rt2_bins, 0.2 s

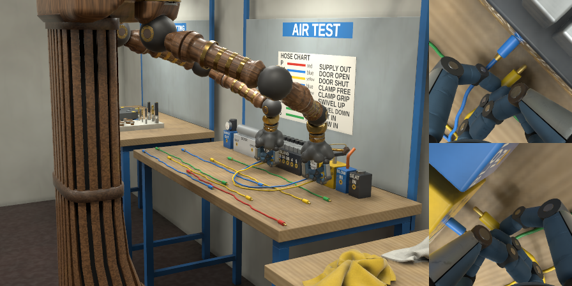R 701 -344 28, 15 12 -98, -99 2 -15, 0, tips 0 34 114, 11 1 157, 0 -7 139, -11 0 157. L 699 12 28, 15 31 -94, 99 -4 14, 0, tips 0 -34 115, 11 -1 158, 0 7 139, -12 -1 158. Base. Camera -644 -2087 628, 45 87 -20, 89 -46 0

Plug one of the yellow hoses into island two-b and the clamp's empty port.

0 134 128 127 129 129 128 255 128 128 128 128 128 128 128 128 128 128 128 128 135 129 126 128 129 128 255 128 128 128 128 128 128 128 128 128 128 128 128 128 128 128
